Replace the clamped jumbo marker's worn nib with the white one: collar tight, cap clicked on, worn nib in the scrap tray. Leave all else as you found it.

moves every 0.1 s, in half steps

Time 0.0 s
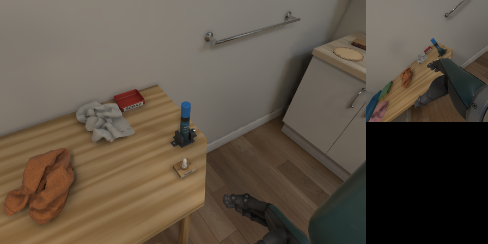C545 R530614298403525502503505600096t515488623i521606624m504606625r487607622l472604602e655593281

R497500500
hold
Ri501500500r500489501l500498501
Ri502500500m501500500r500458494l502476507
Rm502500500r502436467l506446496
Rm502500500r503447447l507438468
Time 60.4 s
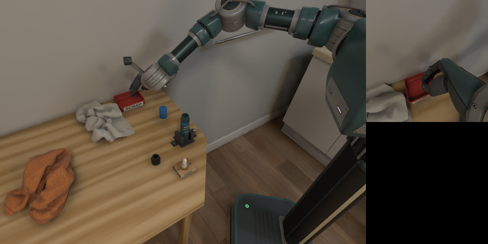C545 R453643445442581508514500599005t514535624i523554625m506555625r490543556l478542551e542564447

hold
hold
hold
R501498499
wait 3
R493508501500502500500
R483518505
R478532506
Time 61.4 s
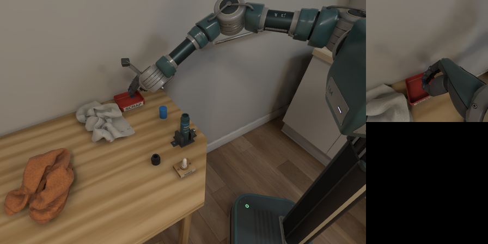C545 R451645446442581509515500599005t514535624i523554625m506555625r490543556l478542551e541566445

R480536504
R490534504i499492497
R497522500t501507498i499494498m500498500
R501512499t500502499i500498499m500499500
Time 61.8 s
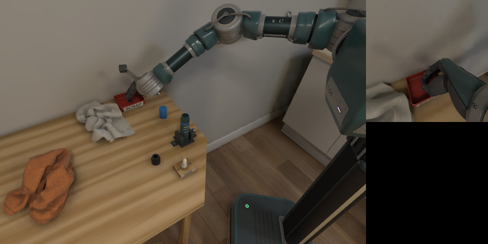C545 R448652447442581509515500599005t514535624i524554625m506555625r490543556l478542551e540572441

R503506497t500499500i499501500m500501500
Rt500499500i499502500
Rt500499500i499502500m500502500
Rt500498500i500502500m500503500
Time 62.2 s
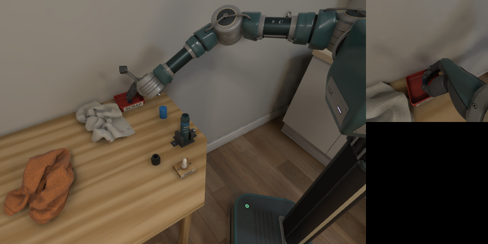C545 R448652447442581509515500599009t514532624i523557625m506557625r490543556l478542551e540573441

Rt500496500i500504500m500504500
Ri500503500
Rt501499500i500505500m500504500r500498504l500499503
Rt501501500
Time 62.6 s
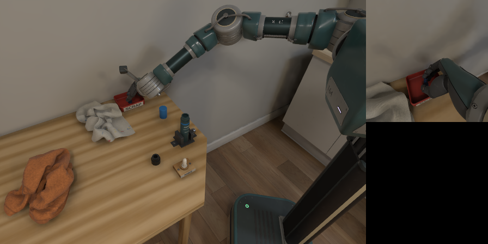C545 R448652447442581509515500599016t514529624i523560625m506561625r490543556l478542551e540573441

R503494497t501498500i501506500m500506500r500498507l501498506
R503484497t500495500i501507500m501507500r500500504l500499503
R501470499r500500504l500500503
R501454499t500496500l500500502
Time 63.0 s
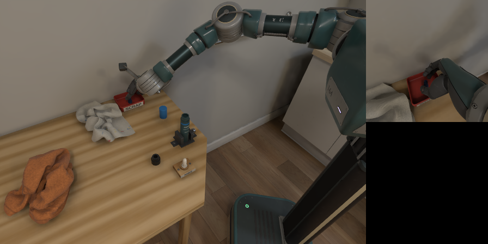C545 R448649447442581509515500599028t515526624i524568625m506568625r490541563l478540557e540571442

R507444493500494497500r500500502
R515444481501480492500r500500502
R531450462501468486500l501500501
R548454436500458482500r500499501
